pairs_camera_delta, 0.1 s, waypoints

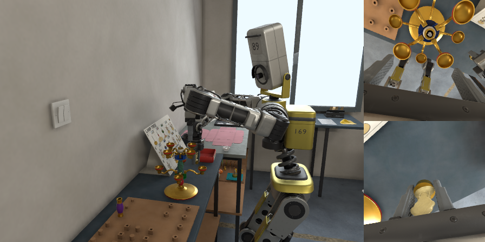R 80 233 1589, 2 97 24, 58 -21 78, 35. L 42 64 1307, 1 97 23, 8 -23 97, 110. Base. Camera 674, -1 -97 -24

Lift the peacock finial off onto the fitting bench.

R: position x=+0 y=+25 z=+6 rotation rx=+0.0 ry=+2.8 rz=+0.5 grip=-10 | L: position x=+0 y=-1 z=-1 rotation rx=+0.7 ry=+0.3 rz=-0.4 | base forward=+0 left=+0 turn_left=+0.0
